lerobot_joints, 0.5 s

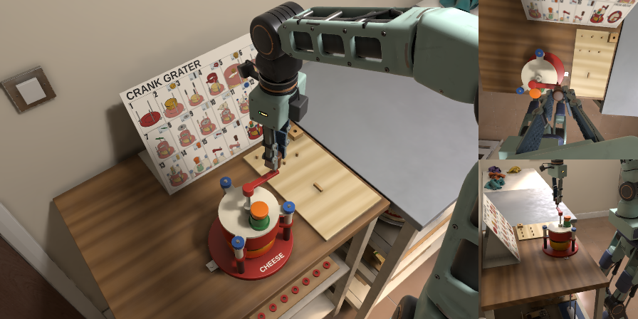R joints 65 14 63 106 -14 68 -17, 440 -73 278, 0 0 -100, 34 -94 0, 24. Torso joints 396. Base. Camera 48 268 889, 54 -35 -77, -59 -81 -5
{"j1.pos": 64.6, "j2.pos": 14.3, "j3.pos": 62.9, "j4.pos": 105.6, "j5.pos": -13.8, "j6.pos": 68.3, "j7.pos": -17.3, "grip.pos": 17, "t1.pos": 396.3, "forward.pos": 0.0, "left.pos": 0.0, "turn_left.pos": 0.0}

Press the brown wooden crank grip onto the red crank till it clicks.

{"j1.pos": 64.3, "j2.pos": 14.5, "j3.pos": 62.7, "j4.pos": 105.9, "j5.pos": -14.0, "j6.pos": 67.9, "j7.pos": -17.0, "grip.pos": 11, "t1.pos": 396.3, "forward.pos": 0.0, "left.pos": -0.1, "turn_left.pos": 0.0}
